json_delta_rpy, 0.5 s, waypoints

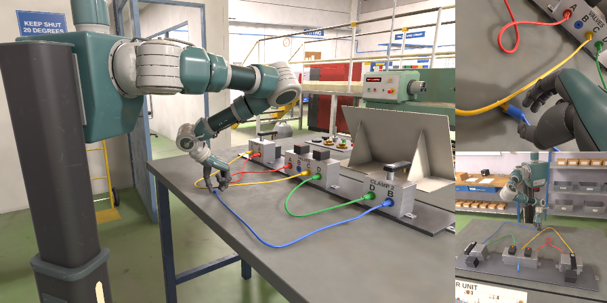R 386 -141 28, -1 2 -100, 77 -63 -2, 22, tips 15 29 124, 23 65 125, 6 66 126, -10 41 66, -21 39 60. Base. Camera -489 -534 415, 90 36 -26, 36 -93 -2

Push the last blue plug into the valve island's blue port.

{"arm": {"position": {"x": 9.2, "y": 13.3, "z": -17.7}, "rotation": {"roll": -0.1, "pitch": -0.1, "yaw": 0.3}, "grip": 0.06, "thumb": {"thumb_x": 0.0, "thumb_y": 8.4, "thumb_z": 0.0}, "index": {"index_x": -0.1, "index_y": -8.7, "index_z": 0.0}, "middle": {"middle_x": -0.1, "middle_y": -9.0, "middle_z": -0.3}, "ring": {"ring_x": 0.0, "ring_y": 0.1, "ring_z": 0.2}, "little": {"little_x": 0.3, "little_y": 0.4, "little_z": 0.0}}, "base": {"forward": 0.0, "left": -0.1, "turn_left": 0.0}}
